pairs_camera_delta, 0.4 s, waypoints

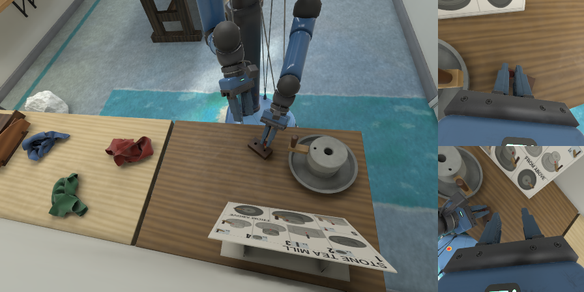R 77 -100 647, 26 86 44, -75 46 -48, 42. L 187 -16 814, -25 87 42, -83 -42 37, 14. Base. Camera 830, -16 -47 -87

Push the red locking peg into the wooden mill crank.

R: position x=+0 y=+0 z=+0 | L: position x=+49 y=-75 z=-82 rotation rx=+0.1 ry=+0.0 rz=+0.0 grip=-14 | base forward=+0 left=+0 turn_left=+0.0
